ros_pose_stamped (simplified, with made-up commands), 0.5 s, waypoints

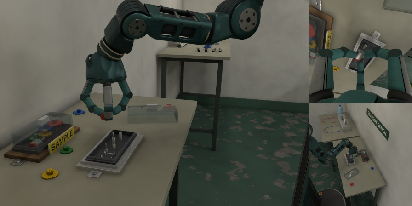R 401 270 66, 1 0 -100, -99 -11 0, 22, tips 0 -20 136, 16 10 136, -17 10 136. Base. Camera 37 798 315, 39 -86 -32, -91 -41 1
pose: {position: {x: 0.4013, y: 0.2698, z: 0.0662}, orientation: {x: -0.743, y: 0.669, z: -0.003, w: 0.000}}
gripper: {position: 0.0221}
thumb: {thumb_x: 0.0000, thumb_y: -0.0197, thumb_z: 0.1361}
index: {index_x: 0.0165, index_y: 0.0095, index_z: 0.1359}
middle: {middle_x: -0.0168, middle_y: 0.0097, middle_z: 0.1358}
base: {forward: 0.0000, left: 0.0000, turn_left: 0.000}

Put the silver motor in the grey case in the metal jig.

pose: {position: {x: 0.3471, y: 0.3495, z: 0.0507}, orientation: {x: -0.768, y: 0.641, z: -0.001, w: -0.003}}
gripper: {position: 0.0073}
thumb: {thumb_x: 0.0000, thumb_y: -0.0128, thumb_z: 0.1315}
index: {index_x: 0.0085, index_y: 0.0025, index_z: 0.1299}
middle: {middle_x: -0.0088, middle_y: 0.0027, middle_z: 0.1290}
